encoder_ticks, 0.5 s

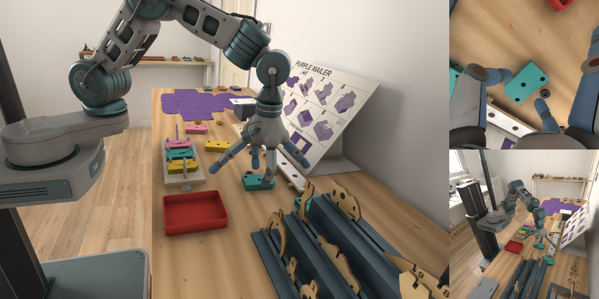R joints -29 58 35 88 0 58 -115, 591 -131 842, 0 0 -100, 6 100 0, 60, tips 0 -39 157, 124 0 138, 0 39 157, -124 0 138. Torso joints 519. Base. Camera 357 -639 1186, 23 86 -46, 97 -23 5
1719,2706,2442,3048,2043,2703,736,60,0,-39,157,124,0,138,0,39,157,-124,0,138,519,0,0,2048

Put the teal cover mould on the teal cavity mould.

1718,2706,2461,3057,2048,2673,736,60,0,-39,157,123,0,139,0,40,157,-124,0,138,519,0,0,2048
